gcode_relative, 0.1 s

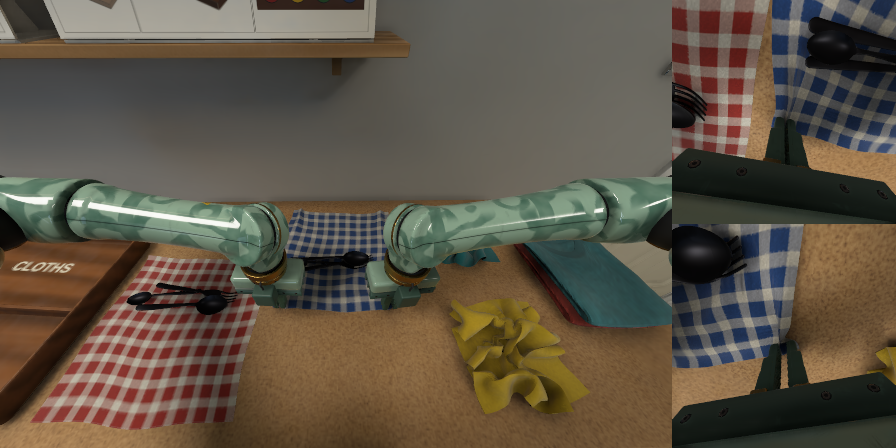R 395 -108 833, 0 1 -100, 12 -99 -1, 10. L 397 114 833, 1 1 -100, -3 -100 -1, 2. Base. Head 0 46. Camera 193 0 1267, 70 0 -72, 0 -100 0

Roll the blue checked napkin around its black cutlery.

T1 G91 G1 X0.4 Y0.0 Z1.0 A0.1 B0.0 C-0.3 S8.1
T2 G91 G1 X0.0 Y0.0 Z1.5 A-0.2 B0.2 C-0.2 S3.4
